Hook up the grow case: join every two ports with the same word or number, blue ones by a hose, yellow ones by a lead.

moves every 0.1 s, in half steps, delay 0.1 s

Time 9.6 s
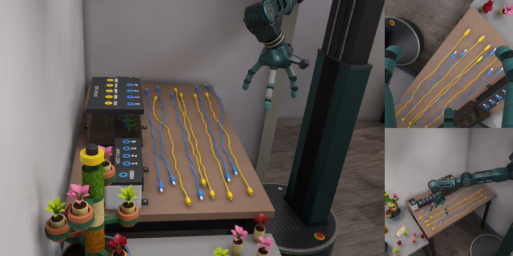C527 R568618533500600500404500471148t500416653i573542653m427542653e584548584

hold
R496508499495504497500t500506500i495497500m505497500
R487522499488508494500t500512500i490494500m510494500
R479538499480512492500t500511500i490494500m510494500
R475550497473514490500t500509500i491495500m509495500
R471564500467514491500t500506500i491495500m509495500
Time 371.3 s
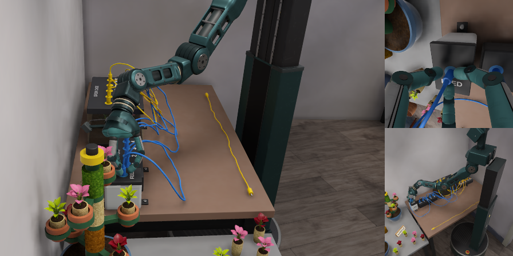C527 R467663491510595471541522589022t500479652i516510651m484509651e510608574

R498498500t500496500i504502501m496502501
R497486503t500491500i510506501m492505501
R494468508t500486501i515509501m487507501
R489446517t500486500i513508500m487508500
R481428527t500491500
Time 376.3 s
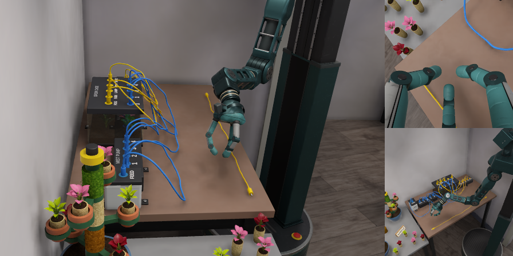C527 R539664524486585448450539577027t500478653i519511653m481511653e576629620

R531524503493470522500
R530522504493470522500
R528520504493470522500
R528520504493468522500
R525518503493470524500
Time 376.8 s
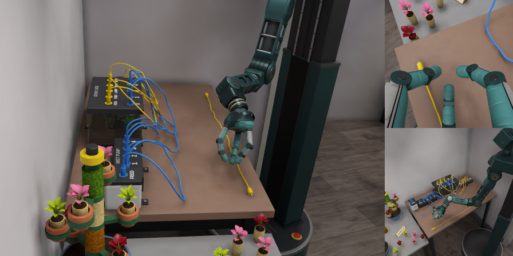C527 R547670524485578439425531558028t500478652i519511653m481511653e579630624

R523516503493470522500
R521516503493470522500
R519516504493470522500
R519514504493470524500
R517512502493470524500
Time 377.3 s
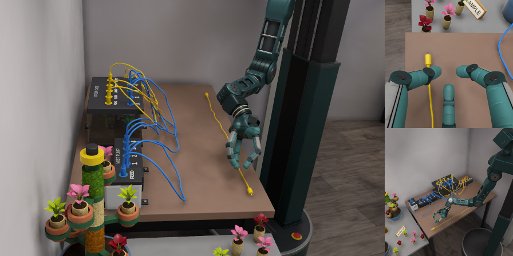C527 R553674525487570430407516533028t500478652i519511653m481511653e580631626

R517512502493470522500
R515512501493470522500
R513512501495470522500
R511510502495470524500
R511510502493470524500
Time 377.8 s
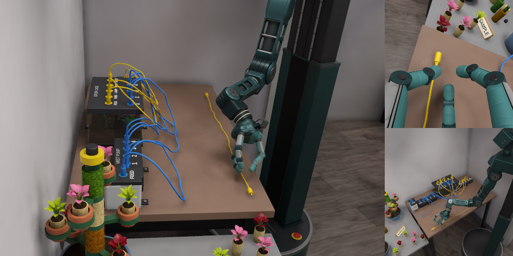C527 R557677525493563423400497506028t500478652i519511653m481511653e580631625

R511508502493470522500
R509508502493472522500
R506508501493472524500
R508508500493470524500
R508508500493470522500
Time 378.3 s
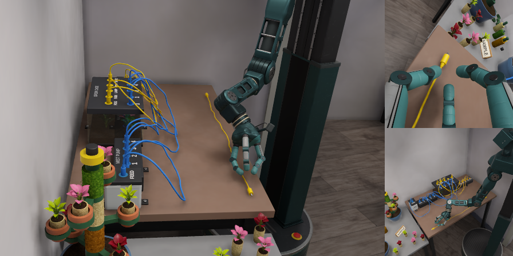C527 R560679526502557418405476481028t500478652i519511653m481511653e579630624

R506510501493472522500
R504510499494476520500
R503508497496480517500
R502506500498488511500
hold
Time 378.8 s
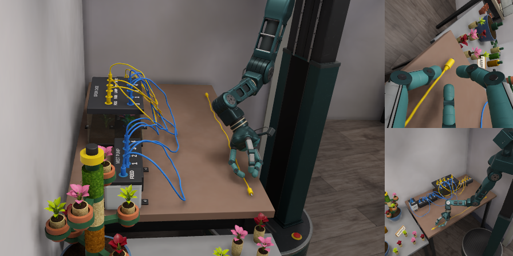C527 R561681525511553416417458463028t500478652i519511653m481511653e577629621

R500500500
R500500500500500500500
hold
R500500500
R499500496
R500504482
R500508463500502500500
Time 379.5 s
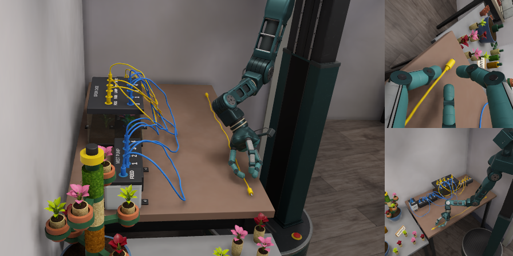C527 R561681525511553416418458463028t500478652i519511653m481511653e577629620

R498512455
R498514455500502500500
R500516463
R500518473
R501518485
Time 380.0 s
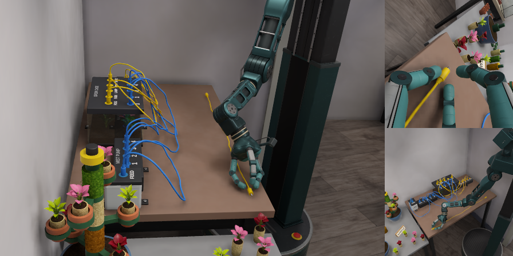C527 R561685514510553416417458464028t500478652i519511653m481511653e573625611

R502516491
hold
hold
Rt500498501
Rt500501501i497498500m501499501
Rt500503501i495497500m503498501
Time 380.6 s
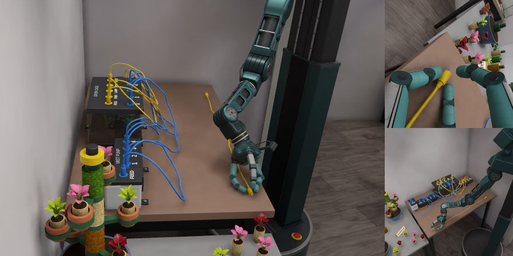C527 R561687513510553415417457464026t500479652i519511653m482511652e571622607

Rt500504501m504498501
Rt500502499i497498498m503498498
Rt500506497i491495496m508495496
Rt500510495i487492493m513493493
Rt500510496i488493494m513493494
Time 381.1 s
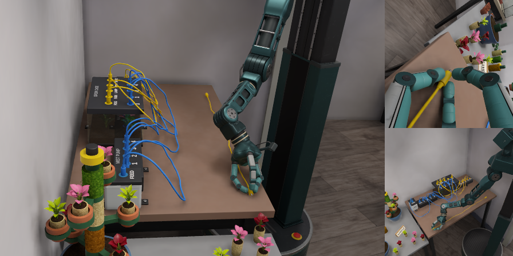C527 R562687513510553416417457464011t500485651i510506650m487508651e571622607

Rt500506498i497498499m507496497
Rt500503500i504503503m504498499
R500498500t500504498i503502502m505497497
R500492500t500505497i501500500m507496496
R497478503500502500500t500505498m506496497
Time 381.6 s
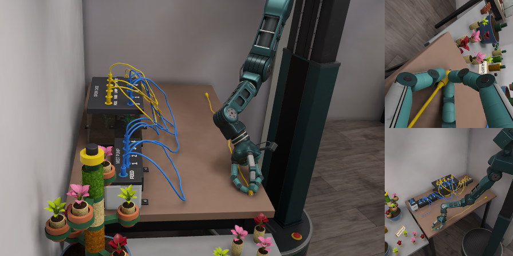C527 R562687513510553416417458464008t500485652i507504649m487507652e571623607

R492464510t500503499i501501501m504497499
R484450520500504498500m504497498
R474434532500510498500
R465422545500516498500t500504498m505497497
R459420556499522496500t500506498i498499499m506496497
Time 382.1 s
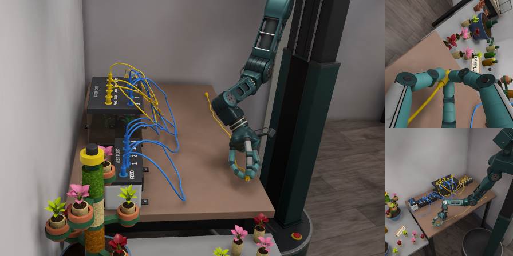C527 R558677517507553416415458467009t500485652i507504650m487507652e574626614

R453422564499528496500t500507497i497498498m508495496
R450426569501532494500t500508496i496498497m509494495
R446430571501534494500t500508496i496498497m510493494
R445434574498536492500t500509495i496498497m512493493
R443438576498534492500
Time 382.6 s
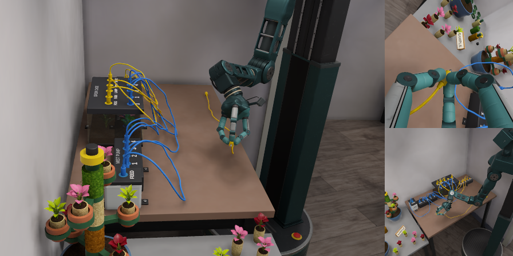C527 R544655535486554417408463491005t500486652i504502647m487507652e579631628

R442442579498534492500t500509496i498499499
R442446581496532493500m511493494
R445450582496532493500
R445454582496532493500
R445458584496532493500
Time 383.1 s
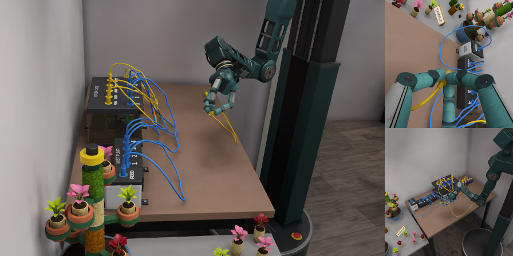C527 R528641556466554423407470520005t500486652i503502647m488507652e581633636

R446462586496532493500
R448466588496532493500
R448468588494530493500
R450472589494530493500
R450474589494532493500
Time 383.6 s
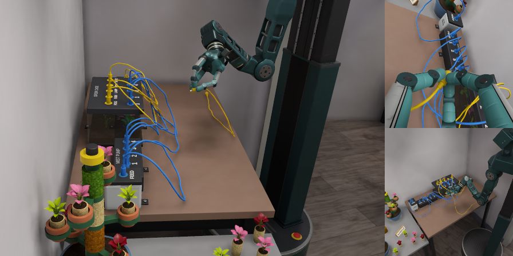C527 R514631579450554432414478546005t500486652i503502647m488507652e581633640

R453478591494532493500
R453482593494532493500
R455486592492530494500
R457488592492530494500
R459492593492532494500
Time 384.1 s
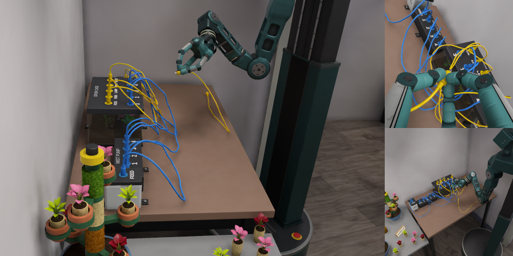C527 R501626604436554445429487569005t500486652i503502647m488507652e579632644

R461496593490532494500
R464498594490532494500t500506497i501501501m506495496
R464502594491534496500m506495496
R464506594491534496500m506495497
R468510593491534496500i499500500m508494496
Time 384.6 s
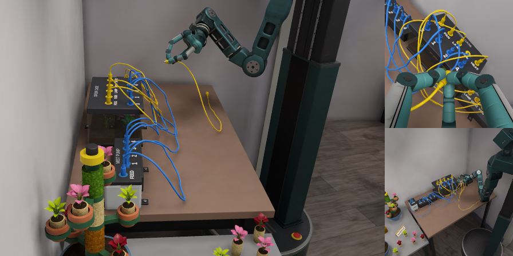C527 R491626629426554460451497587006t500486652i504502647m487507652e577632649

R468512593489534496500t500505497i501500500m507495496
R470516593489536496500t500504498i502501501m506495497
R471520591489536498500t500503499i503502502m504496498
R473522588490536500500t500505498i502501501m505496497
R474526584490534500500t500506497i499500499m507495496
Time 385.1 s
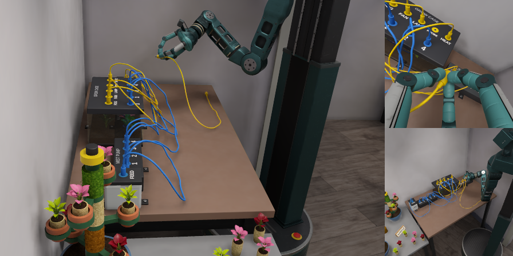C527 R482630653418553479480508598008t500485652i506503649m487507652e576632653

R475528581490536500500t500507496i497498498m508494495
R479530579490536500500t500506497i499499499m507495496
R480534574490536500500t500507497i498499499m508494496
R479534570490536502500t500508497i498499499m509493495
R480536566492536502500t500509496i497498498m510492494
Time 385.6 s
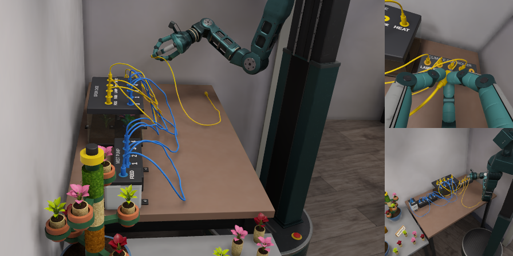C527 R476638675414552500511518598006t500486651i504502647m487507652e578632655

R481536564492536502500m511492494
R483538559493536504500m511492494
R482540555493536504500i498499499m510492494
R483540551493536504500m510492494
R482540547495536503500m510492494
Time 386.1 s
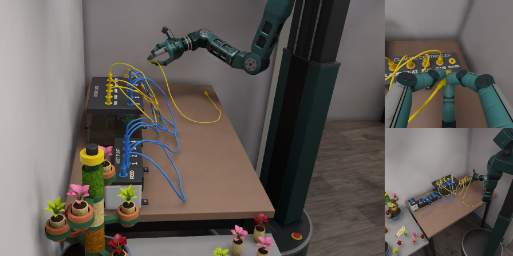C527 R471648691417551524541525588005t500486652i503502647m488507652e578632654

R481540543495536503500m510492494
R480540539497536505500m510492494
R481540535497536505500m510492494
R480542531497536505500m510492494
R477542528498536502500m510492494
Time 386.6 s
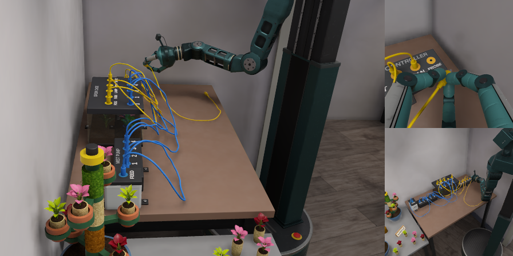C527 R466659702427549547565531569005t500486652i503502647m488507652e576632654

R475544524498536502500m510492494
R472542521499530504500m510492494
R472540514500524502500m510492494
R478534511500518500500t500507496i500499500m508493495
R485526505500512500500t500508496i499499499m509492494
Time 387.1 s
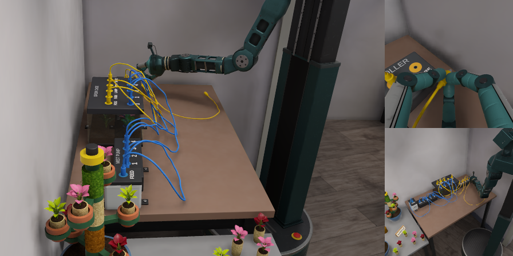C527 R459669708441549564581533549005t500486652i503502647m488507652e567629655

R488520501500506500500t500506497i502501501m506494496
R490514500500504500500m506494497
R494508499m506494497
Rt500503498i504502502m503496498
Rt500503499m504496498
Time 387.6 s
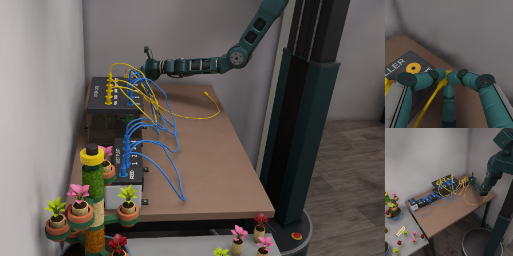C527 R457674709444549567583533545006t500486651i505503647m487508652e561627656

R498500500m504496498
Rm504496498
R500500500m504496498
Rm504496497
R498502500t500502499i502501501m502497498
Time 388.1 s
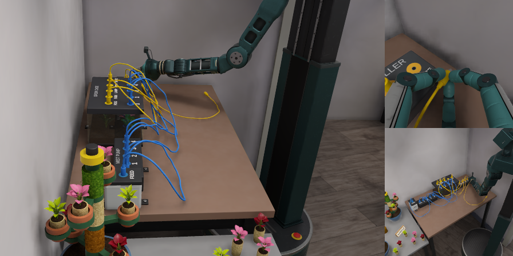C527 R457674709444549567583533545009t500485652i508504649m487508652e561627656

R496504501i502501502m502498499
R494506499m502498499
R494508499m502497499
R492506500m502497499
R492506500i501500500m502498499
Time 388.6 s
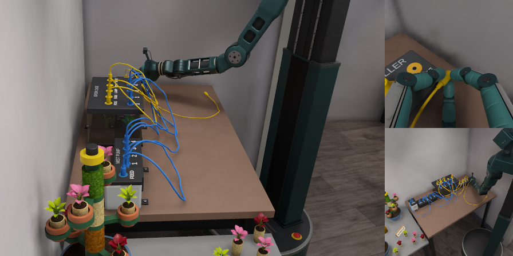C527 R456675709444549567583533545011t500485652i510506651m486508652e559626657

R492508500t500501500m502498499
R490510500t500500501i501501500m502498499
R490506500m502498499
R494504499500500500500m501499499
R496500499t500500499i499499500m502499499
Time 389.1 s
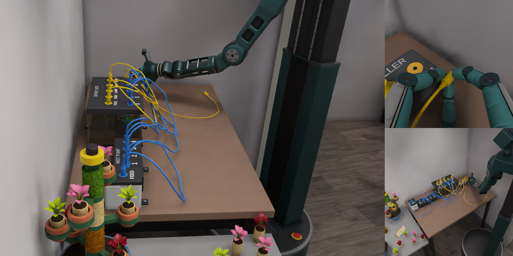C527 R455677709444549567583533545014t500485652i513508652m486508652e557625657

hold
hold
hold
hold
hold
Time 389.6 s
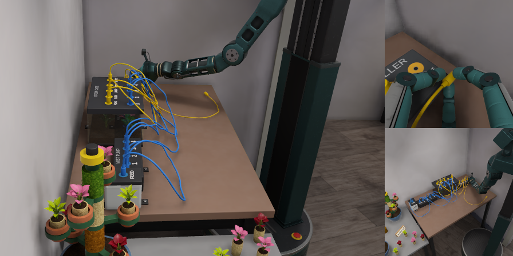C527 R454677709444549567583533545014t500485651i514508652m486508652e556625657

hold
hold
R502494500t500506497i490494495m509495495
R508488500t500516492i479488486m521488487
R511484502t500522487i471483478m528484479
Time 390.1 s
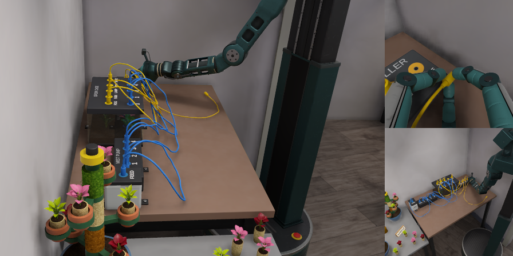C527 R455676709444549567583533545011t500487651i512507652m487507651e557625657

R511482502500498500500t500516492i478487485m523487484
R507474503500496502500t500515491i480489486
R504472501498494502500m524486483
R502464500497490505500
R500452498497484505500
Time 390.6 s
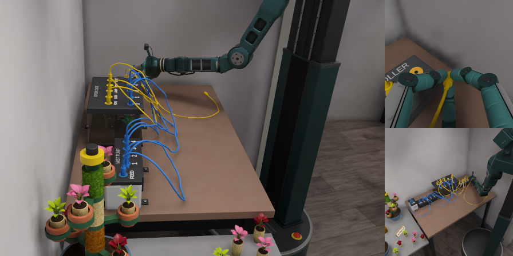C527 R456670709441548565581534548007t500489650i510506650m488507651e562627656

R499432494493476504500
R493416489486468501500
R491410479481466496500t500517491i478488485m525485482
R489408468480468492500t500519488i475486481m528483478
R490412455477470489500t500522486i472485478m531482474
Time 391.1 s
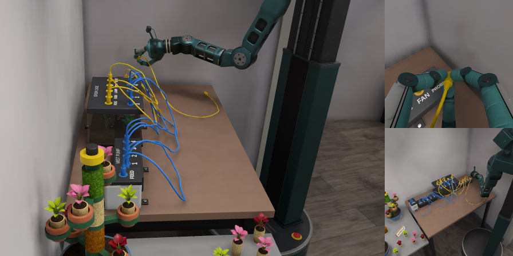C527 R455650705427553543567541562007t500489650i510506650m488507651e566628658

R493420448476472485500t500523485i471484477m532481473
R497428439477474481500i471484477m532481473
R499438433479476478500i471484477m532481473
R502448428480476476500t500520487i474486480m530482476
R506458425482476473500t500518489i477488483m527484479
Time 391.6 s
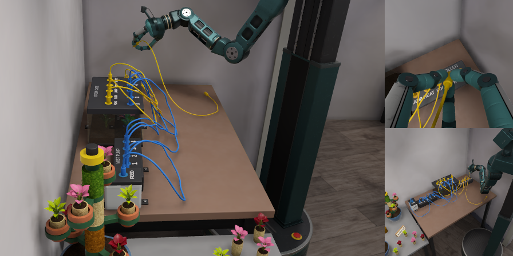C527 R454631689430570514558543569007t500489650i510506650m488507651e559624663

R510466424483478471500t500519488i475487482m528483478
R512474424483478471500t499518489i476488483m527484479
R514482425483478471500t499515491i479490487m524485483
R516486425485476471500i480490487m523485483
R516492427487476470500t499515491i480490487m524485483
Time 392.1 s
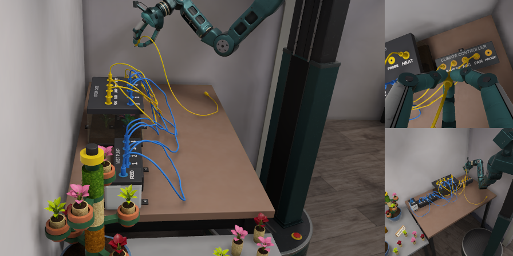C527 R458625669450586491554539574007t500489650i510506650m488507651e548618665

R517498431489478470500t499515491i479490486m524485482
R516504433491478469500t499515491i479490486m524485482
R517508437491478469500t499515491i479490486m524485482
R515510441491476469500t499515491i479491487m524485483
R514512446491476469500t499515491i479491487m524485483
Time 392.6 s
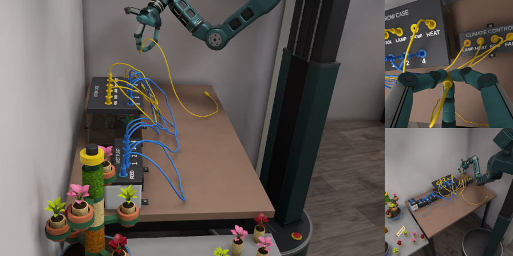C527 R463626651479595476548531582007t500489650i510506650m488507651e538612662

R514516452493476469500t499515491i479491486m524485482
R513520458493476471500t499515491i479491486m524485482
R512524460494476473500t499515491i479491487m524485482
R509526465496478474500t499515491i479491487m524485482
R507526476498484480500t499515491i479491487m524485482
